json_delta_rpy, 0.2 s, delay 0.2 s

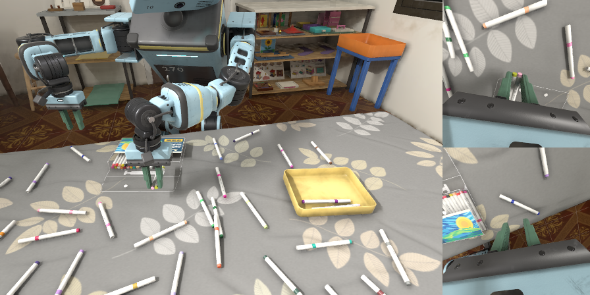R 546 -297 556, -1 0 -100, 12 -99 0, 30. L 740 56 506, 9 1 -100, 15 -99 0, 20. Base. Camera 1237 318 993, -81 -12 -57, -14 99 0

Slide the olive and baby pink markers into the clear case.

{"left": {"position": {"x": 0.1, "y": -0.7, "z": -2.5}, "grip": 0.00}}
